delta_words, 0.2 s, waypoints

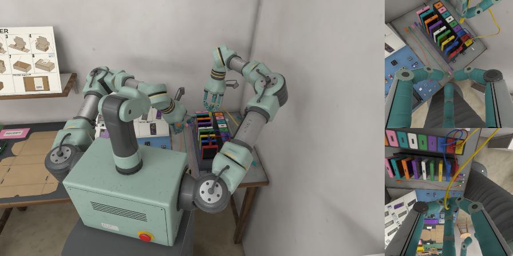R 93 656 889, -12 99 -9, -30 -12 -95, 0, tips 0 -8 146, 7 4 146, -5 3 146. L -20 658 785, 39 83 39, 92 -39 -9, 21, tips 0 19 132, 16 -9 133, -16 -9 132. Base. Camera 1002, 1 66 75, 100 -2 0

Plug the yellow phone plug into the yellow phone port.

R left 3 down 97 away 23 tipaway 2 cw 3 tipright 5t500505498i494496496m506496496 L left 81 down 50 near 4 tipnear 20 ccw 24 tipleft 11 close 1t500500500i500500500m500500500 B500500500
